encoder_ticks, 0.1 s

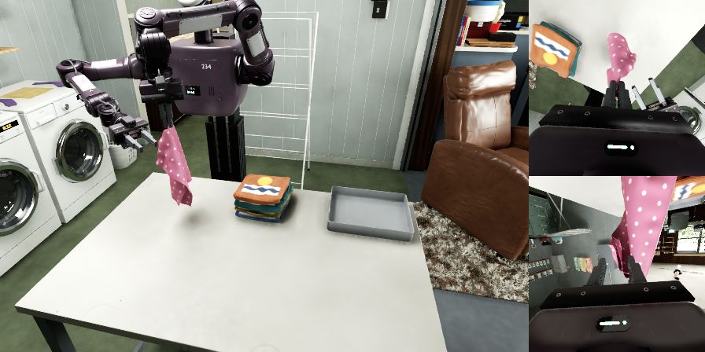R joints 89 65 -101 121 -4 3 82, 527 -32 1073, 48 85 -24, -87 49 0, 39. L joints 139 2 -130 71 -77 60 171, 530 53 1153, -5 -2 -100, 41 -91 0, 4. Torso joints 705. Base. Camera 1370 522 1513, -84 -19 -51, -21 98 -1
3055,2793,896,3428,2004,2087,2977,39,3629,2075,575,2856,1168,2730,3995,4,705,0,0,2048

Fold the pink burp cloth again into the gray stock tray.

3029,2762,897,3415,2045,2060,2963,39,3629,2075,575,2857,1168,2730,3996,4,705,0,0,2048
